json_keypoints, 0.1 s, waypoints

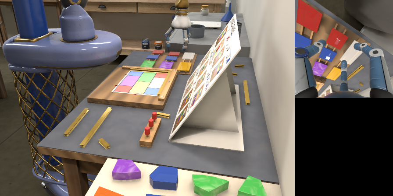R 468 238 54, 0 -1 -100, 100 3 0, 73, tips 0 -58 146, 33 19 148, -33 19 148. Base. Camera 665 -1079 435, -24 86 -45, 97 26 -2
{"arm": {"points": [468.1, 238.3, 173.8, 421.3, 236.2, 54.0, 514.0, 239.3, 53.6], "thumb": [0.0, -57.6, 145.6], "index": [32.5, 19.2, 148.2], "middle": [-32.5, 19.2, 148.2]}, "base": [0.0, 0.0, 0.000]}

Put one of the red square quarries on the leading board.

{"arm": {"points": [468.0, 238.4, 173.6, 423.0, 236.3, 53.8, 512.0, 239.3, 53.4], "thumb": [0.0, -58.6, 145.6], "index": [29.0, 16.9, 148.4], "middle": [-29.0, 16.9, 148.4]}, "base": [-0.2, -0.4, 0.000]}
